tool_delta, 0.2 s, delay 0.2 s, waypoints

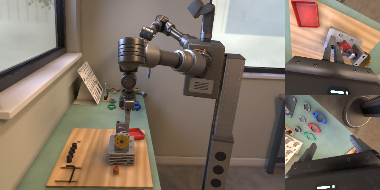R 14 387 1688, 0 100 0, 81 0 -59, 110. L -47 499 1144, 0 100 0, 19 0 -98, 12. Base. Camera 1533, 2 30 95, 100 -6 0

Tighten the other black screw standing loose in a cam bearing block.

R500500500 L500500499500500463510 B500500500
